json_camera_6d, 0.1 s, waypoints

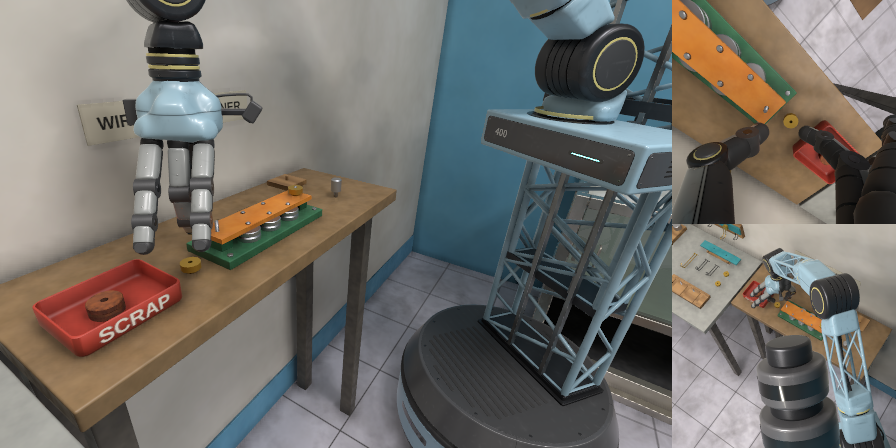R -203 -20 519, -3 91 41, 16 41 -90, 40, tips 0 -32 176, 30 124 157, 0 30 178, -30 125 157. Camera 307, 4 -90 -43
{"arm": {"position": [-0.203, -0.020, 0.519], "rotation": [0.986, -0.042, 0.161, 0.165, 0.411, -0.897], "gripper": 0.040, "thumb": [0.000, -0.032, 0.176], "index": [0.030, 0.124, 0.157], "middle": [0.000, 0.030, 0.178], "ring": [-0.030, 0.125, 0.157]}}

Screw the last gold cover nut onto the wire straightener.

{"arm": {"position": [-0.213, 0.006, 0.515], "rotation": [0.847, -0.203, 0.492, 0.532, 0.357, -0.768], "gripper": 0.040, "thumb": [0.000, -0.033, 0.176], "index": [0.030, 0.124, 0.157], "middle": [0.000, 0.030, 0.178], "ring": [-0.030, 0.125, 0.157]}}
